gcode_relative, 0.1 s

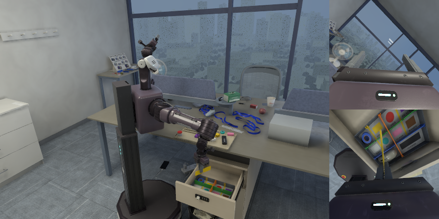R 306 -278 188, -5 -2 -100, 11 -99 1, 2. L 295 441 999, 56 77 30, 46 -60 65, 110. Base. Camera -390 -1376 1179, 35 86 -38, 92 -40 -5

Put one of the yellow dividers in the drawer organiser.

T1 G91 G1 X0.4 Y-0.4 Z-20.4 A0.3 B0.4 C4.0 S0.2
